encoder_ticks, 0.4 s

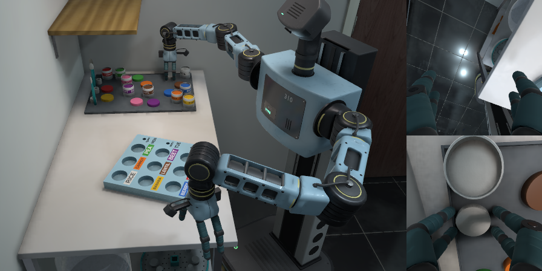R joints 84 109 -96 54 -82 81 59, 154 -772 842, 0 -1 -100, 43 90 -1, 56, tips 19 -36 131, 19 36 131, -19 36 131, -19 -36 131. L joints 88 44 -74 85 -93 104 -50, 532 238 949, 0 0 -100, 0 -100 0, 112, tips 19 66 131, 19 -66 131, -19 -66 131, -19 66 131. Torso joints 611. Base. Camera 835 772 1676, -40 -71 -58, -88 48 2
3005,3289,953,2657,1120,2970,2719,56,19,-36,131,19,36,131,-19,36,131,-19,-36,131,3047,2546,1202,3010,990,3231,1481,112,19,66,131,19,-66,131,-19,-66,131,-19,66,131,611,0,0,2048

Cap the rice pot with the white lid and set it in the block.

3008,3284,943,2647,1129,2968,2713,32,19,-24,131,19,24,131,-19,24,131,-19,-24,131,3049,2544,1203,3008,990,3233,1482,112,19,66,131,19,-66,131,-19,-66,131,-19,66,131,610,0,0,2048
